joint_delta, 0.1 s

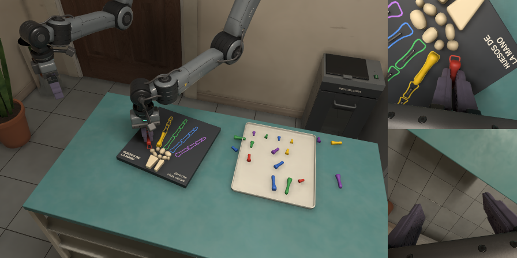R joints 29 3 0 79 9 -108 22, 583 -276 187, 0 1 -100, 52 85 0, 94. L joints 22 -6 -15 67 -34 -90 -88, 516 66 53, 0 0 -100, 68 -74 0, 10. Torso joints 574. Base. Camera 1099 608 892, -60 -36 -72, -51 86 0

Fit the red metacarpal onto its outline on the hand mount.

L500503495494502508501490
